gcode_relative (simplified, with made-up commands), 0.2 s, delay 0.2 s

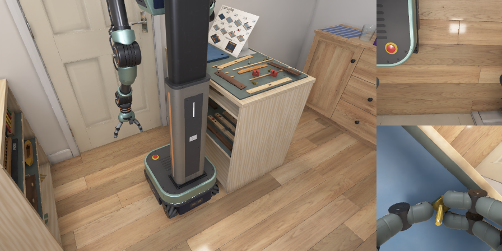R 521 -328 876, -11 11 -99, 70 71 0, 8, tips 0 -14 130, 12 12 130, -12 11 130. L 81 285 608, -1 6 -100, 3 100 6, 126, tips 0 75 145, 12 -74 147, -12 -74 147. Base. Camera -978 511 1480, 67 -40 -62, -51 -86 0

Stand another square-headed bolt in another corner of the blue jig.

T1 G91 G1 X-0.4 Y0.0 Z0.2 A0.0 B0.0 C0.0 S0.0
T2 G91 G1 X-0.3 Y-0.1 Z0.1
M100 (base) 28.5 -0.9 0.0
